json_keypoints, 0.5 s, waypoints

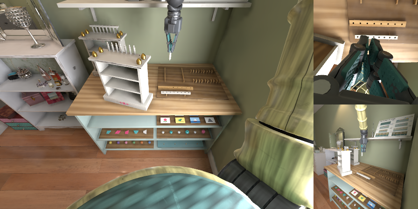R 755 -414 312, 0 0 -100, -67 -74 0, 5. Base. Camera 123 -34 614, 63 -28 -73, -42 -91 0
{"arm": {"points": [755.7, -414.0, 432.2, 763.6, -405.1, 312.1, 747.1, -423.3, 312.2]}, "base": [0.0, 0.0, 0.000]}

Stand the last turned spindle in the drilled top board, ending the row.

{"arm": {"points": [771.8, -288.3, 509.8, 778.2, -280.5, 389.8, 764.8, -295.4, 389.8]}}
